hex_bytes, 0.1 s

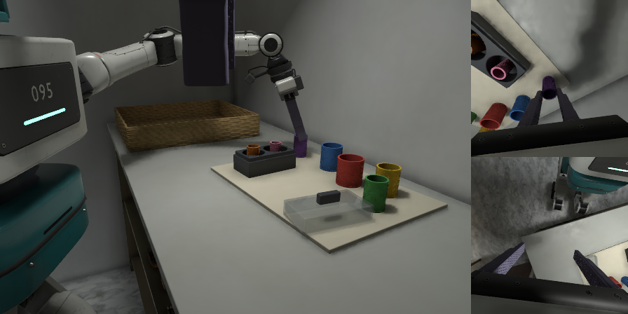R -15 10 263, 0 100 0, 2 0 100, 128. L 184 240 924, 34 94 -2, 6 0 100, 37. Base. Camera 1094, 0 31 95, 100 1 0

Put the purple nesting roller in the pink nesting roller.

8008008008008008000007F28007D8800800800BAF800800800
